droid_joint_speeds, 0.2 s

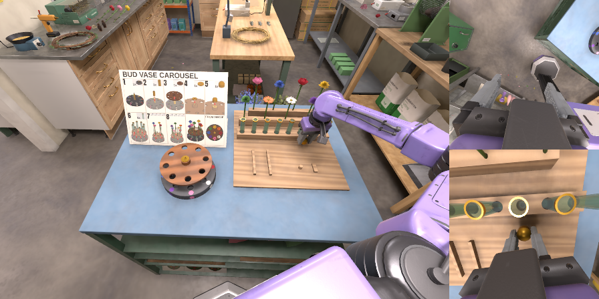R joints 95 83 72 89 -70 -81 48, 497 -538 57, 17 -5 -98, -30 -95 0, 29. L joints 161 -17 -59 90 63 -115 -18, 374 452 443, 0 0 -100, 0 -100 0, 94. Torso joints 823. Base. Head -23 50. Camera 121 -31 635, 60 -25 -76, -38 -92 0

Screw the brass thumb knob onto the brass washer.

[0.13, -0.18, -0.03, 0.44, 0.02, -0.11, -0.01, 1.00, 0.00, -0.01, 0.01, 0.00, 0.00, 0.00, 0.01, 0.00, 0.000, 0.000, 0.000, 0.00, 0.00, 0.00]
